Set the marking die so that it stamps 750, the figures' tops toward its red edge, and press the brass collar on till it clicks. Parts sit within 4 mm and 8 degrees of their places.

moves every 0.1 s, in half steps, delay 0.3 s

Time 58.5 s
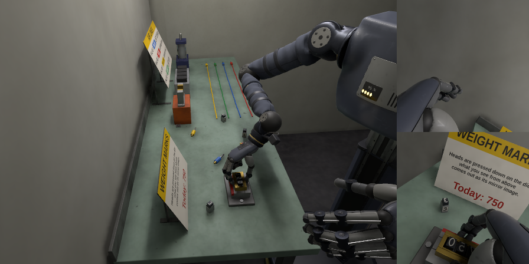C537 R533669399501594467400500495035t516525624i523575625m506574625r490543556l478541551e554617497 L550586311433544560571512569096t515512623i521394624m504394625r487393622l472396602e644637307

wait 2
R500500500t500510498i500496500m500495499
Rt500501500i500501500m500500501
Rt500499500i500502500m500502500
Rt500498500i500503500m500503500
R500488500t500497500i500504500m500504499
R501474502t500489500i500507500m500507500r500499502l500499502
R502458503496500500500t500483500i500513500m500513500r500497503l500499504
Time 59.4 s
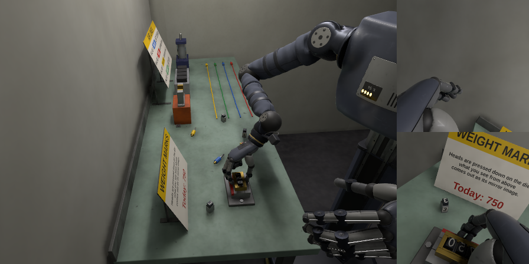C537 R533669399501594467400500495038t515523624i523576625m506576625r490543556l478541551e554617497 L550586311433544560571512569096t515512623i521394624m504394625r487393622l472396602e644637307

R502446503488500500500i500509500m500509500r500498506l500499503
R503438505478500498500t500491500i501505500r500499504l501499505
R507438508473500497500m500501500r500500503
R508440509469500499500r500500502l501499504e509446548
R508444509469498499500r500500502l500500502
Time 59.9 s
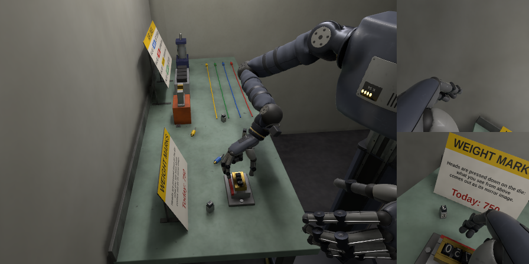C537 R533661399501593463400499495065t515508624i523589626m506588625r490540559l478540554e553614499 L550586311433544560571512569096t515512623i521394624m504394625r487393622l472396602e644637307

R507450508474498499500r500500502
R505460504478500498500r500500502l500500501
R502478503r500500502
R501492502496500500500
R500500500
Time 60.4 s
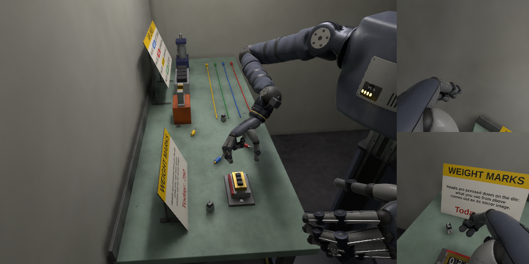C537 R535645400503581441400499495070t515504624i524589626m506589625r490540564l478539559e556601511 L550586311433544560571512569096t515512623i521394624m504394625r487393622l472396602e644637307

hold
hold
hold
hold
hold
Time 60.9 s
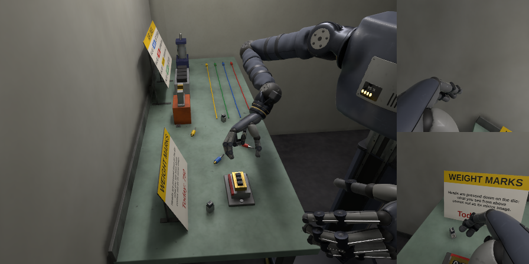C537 R535642400503577436400499495070t515504624i524589626m506589625r490540566l479539560e557598513 L550586311433544560571512569096t515512623i521394624m504394625r487393622l472396602e644637307

hold
hold
hold
hold
hold
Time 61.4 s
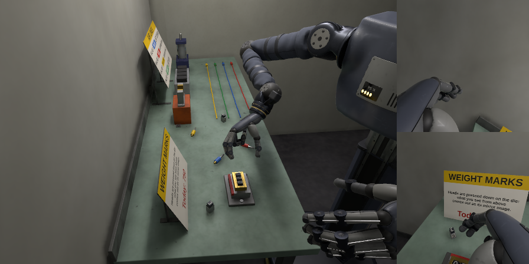C537 R535642400503577437400499495070t515504624i524589626m506589625r490540566l479539560e557598513 L550586311433544560571512569096t515512623i521394624m504394625r487393622l472396602e644637307

hold
hold
hold
hold
hold
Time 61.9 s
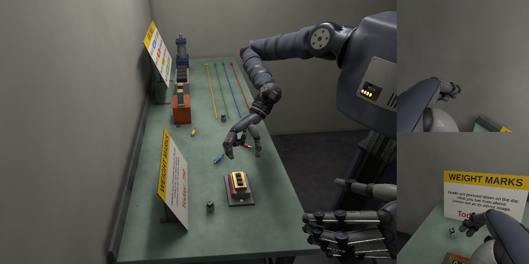C537 R535642400503577437400499495070t515504624i524589626m506589625r490540566l479539560e557598513 L550586311433544560571512569096t515512623i521394624m504394625r487393622l472396602e644637307

done
